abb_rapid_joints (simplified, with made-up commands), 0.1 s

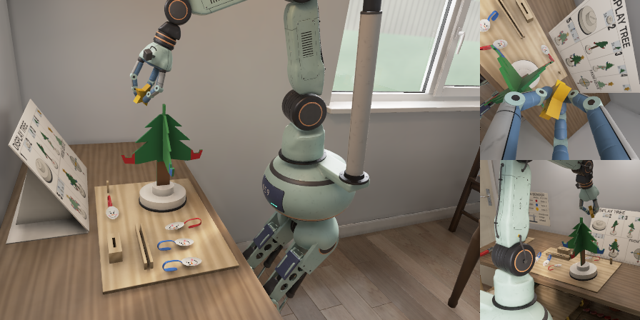R joints 12 -1 106 7 44 46, 480 -81 1124, 39 -2 -92, 44 -88 21, 8, tips 0 -22 147, 5 5 146, -6 5 145. Torso joints 249. Base. Camera 666 949 1372, -42 -82 -39, -90 42 9
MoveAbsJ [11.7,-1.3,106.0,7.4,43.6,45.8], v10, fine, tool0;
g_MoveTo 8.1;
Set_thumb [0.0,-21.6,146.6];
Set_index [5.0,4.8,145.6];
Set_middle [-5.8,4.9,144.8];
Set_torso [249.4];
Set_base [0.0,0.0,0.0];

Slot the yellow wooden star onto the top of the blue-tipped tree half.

MoveAbsJ [11.2,-7.1,110.6,8.5,41.0,26.3], v300, fine, tool0;
g_MoveTo 0.0;
Set_thumb [0.0,-3.7,138.6];
Set_index [-11.0,-7.3,133.6];
Set_middle [10.5,-5.9,133.1];
Set_base [0.0,-0.2,0.0];
